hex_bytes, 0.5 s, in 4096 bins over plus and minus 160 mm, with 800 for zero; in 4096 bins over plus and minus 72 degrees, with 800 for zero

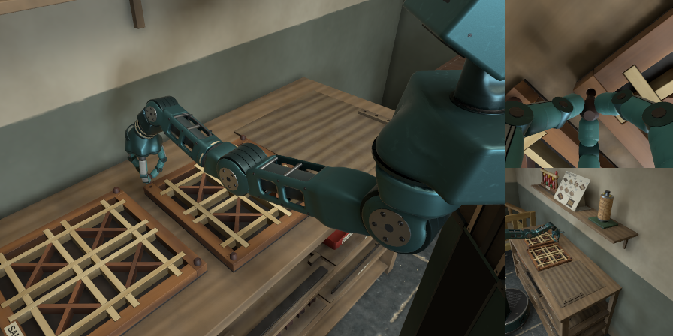R -294 672 867, -8 100 5, 89 9 -44, 12, tips 0 -14 151, 13 7 152, -13 7 152. Base. Camera 745, 0 60 80, 100 0 0

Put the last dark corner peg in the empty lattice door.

7FE7FF856800800800FFF800800800800800800800800800800800800
